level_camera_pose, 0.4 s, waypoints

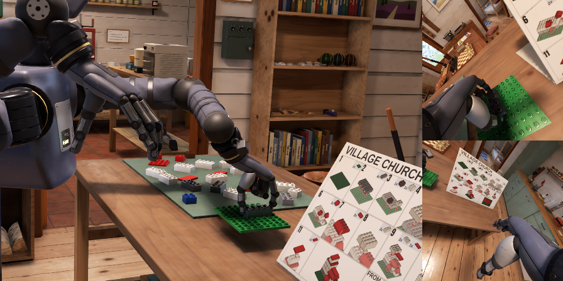R -134 187 851, 0 100 0, 100 0 -2, 96, tips 15 -12 123, 21 106 124, 4 106 125, -13 107 122, -28 104 102. L 132 421 1330, 0 100 -1, -94 0 -35, 37, tips 15 -13 124, 13 -84 124, 6 -45 63, -10 -43 56, -22 -42 51. Base. Camera 1295, 1 19 98, 100 -5 0
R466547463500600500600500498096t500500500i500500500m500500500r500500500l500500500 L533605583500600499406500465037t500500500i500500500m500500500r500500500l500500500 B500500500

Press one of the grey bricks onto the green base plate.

R467547463 L545612601499600498406499465022t503457486i508548486r500501500l501500500
